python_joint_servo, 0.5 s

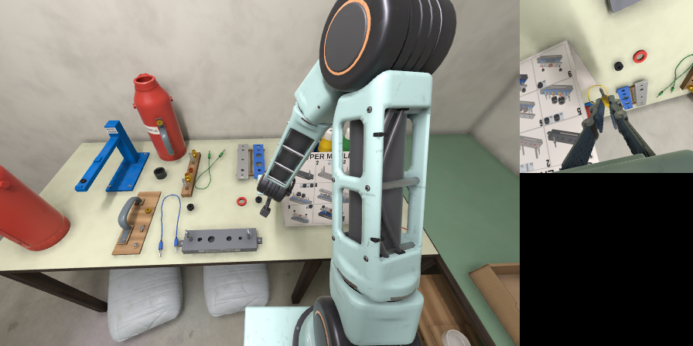R joints -1 31 19 138 42 -33 154, 508 85 166, 63 -5 -78, 8 100 -1, 12. Torso joints 425. Base. Head 0 47. Camera 0 135 781, 68 0 -73, 0 -100 0
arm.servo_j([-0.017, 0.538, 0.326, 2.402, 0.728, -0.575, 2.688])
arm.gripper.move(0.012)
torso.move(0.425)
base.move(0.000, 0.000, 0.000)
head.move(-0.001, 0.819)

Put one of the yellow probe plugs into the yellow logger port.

arm.servo_j([0.138, 0.900, 0.441, 2.393, 0.521, -0.849, 2.714])
arm.gripper.move(0.000)
torso.move(0.424)
